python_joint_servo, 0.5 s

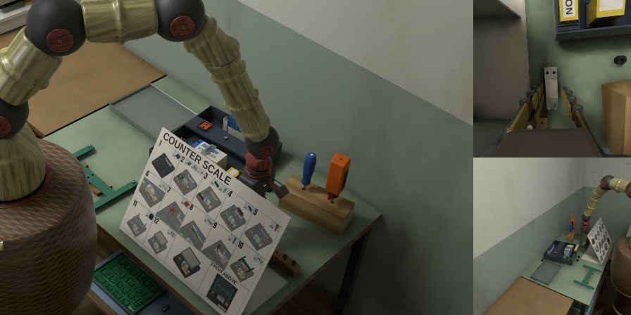R joints 53 37 40 77 0 25 -124, 381 -465 40, 0 0 -100, 95 -32 0, 40. Torso joints 409. Base. Camera -845 -790 1367, 72 22 -66, 36 -93 8
arm.servo_j([0.925, 0.652, 0.699, 1.352, 0.004, 0.432, -2.169])
arm.gripper.move(0.040)
torso.move(0.409)
base.move(0.000, 0.000, 0.000)

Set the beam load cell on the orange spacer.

arm.servo_j([0.926, 0.676, 0.705, 1.338, 0.004, 0.414, -2.170])
